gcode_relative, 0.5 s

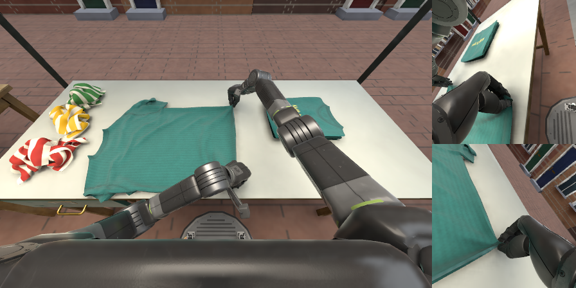R 698 -91 836, 2 2 -100, 76 64 3, 0, tips 15 38 125, 22 52 126, 4 48 126, -13 47 122, -27 49 109. L 261 -81 835, 0 0 -100, -62 79 0, 0, tips 14 -38 125, 22 -52 126, 5 -51 127, -12 -48 122, -28 -49 109. Base. Head 0 54. Camera 85 0 1369, 55 0 -83, 0 -100 0

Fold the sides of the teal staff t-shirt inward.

T1 G91 G1 X1.4 Y-44.1 Z-1.6 A0.0 B0.0 C0.0 S0.5
T2 G91 G1 X1.3 Y-45.9 Z-1.0
